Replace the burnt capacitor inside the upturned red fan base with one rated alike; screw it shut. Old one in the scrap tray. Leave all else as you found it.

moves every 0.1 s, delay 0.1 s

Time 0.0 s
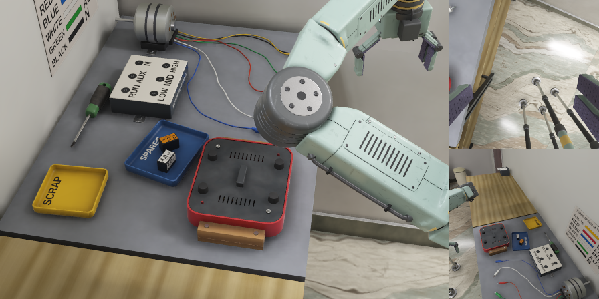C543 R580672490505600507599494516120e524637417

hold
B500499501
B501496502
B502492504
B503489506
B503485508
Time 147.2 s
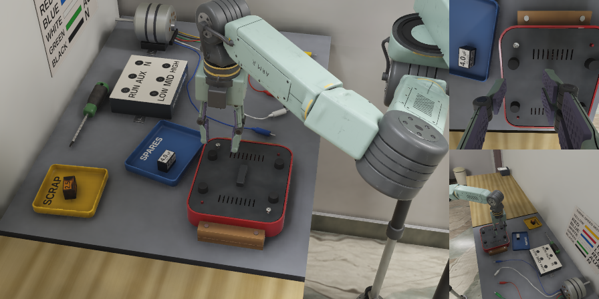C543 R496691465498600497598502482046e556641399

R459503539497500504500
R459503539497500504500
R458504540497501504500
R459504539497501504500
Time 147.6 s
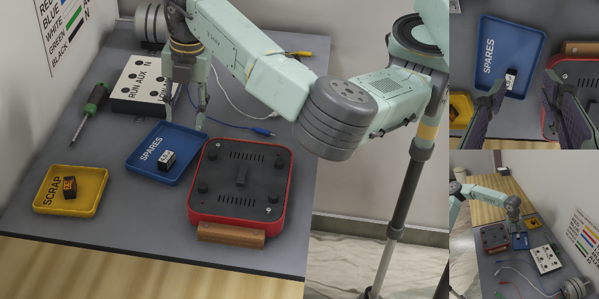C543 R478692482493599492598505482046e535637414

R459503539497500504500
R459503539497500504500
R459503539497500504500
R459504539497500504500
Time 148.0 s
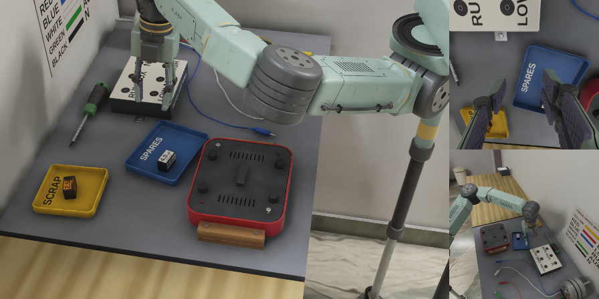C543 R461694498489599487598508481046e519636432

R458504539497500504500
R459504539497501504500
R460504538497501504500
R463503534497500504500
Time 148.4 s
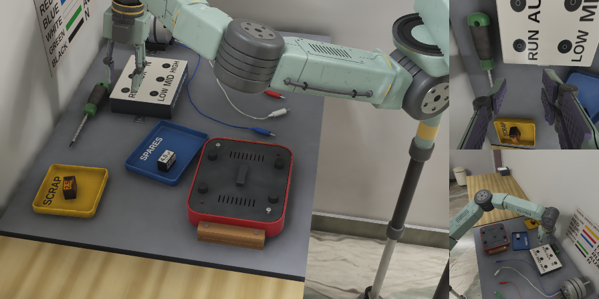C543 R444695515485597483597511480046e508639454

R468503529497500504500
R478503520
R486502512
R493501504500500502500
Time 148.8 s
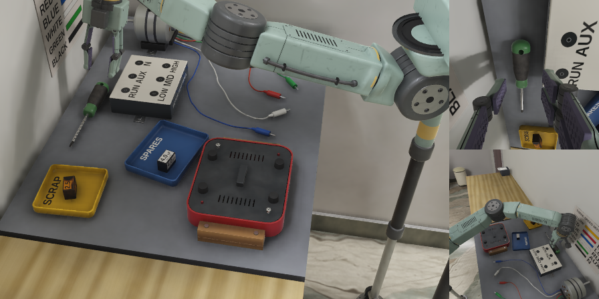C543 R432696527482596479597514480046e503643474

hold
hold
hold
R499504500499500498496
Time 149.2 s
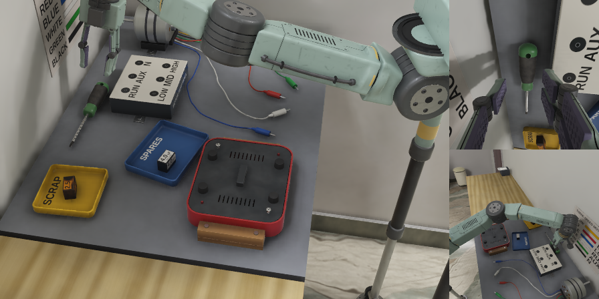C543 R429696529480596479597516480046e503643476

R498509499499500495500
R496517498499501492500
R495523496498501492500
R497523496499501494500
